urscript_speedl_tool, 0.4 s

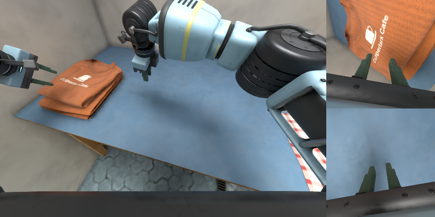R -68 280 402, -6 96 27, 29 -24 93, 24. L -445 260 361, -1 79 62, -28 59 -76, 40. Base. Head 0 52. Camera 1207, 0 78 62, 100 0 0

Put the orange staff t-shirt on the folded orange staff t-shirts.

speedl(in_tool([0.000, 0.000, 0.000, 0.00, 0.00, 0.00]), a=5) # right
rq_move(199) # right
speedl(in_tool([-0.058, 0.146, -0.001, 0.29, 0.09, -0.05]), a=5) # left
rq_move(162) # left
set_base([0.000, 0.000, 0.000])
set_head([0.00, 0.00])
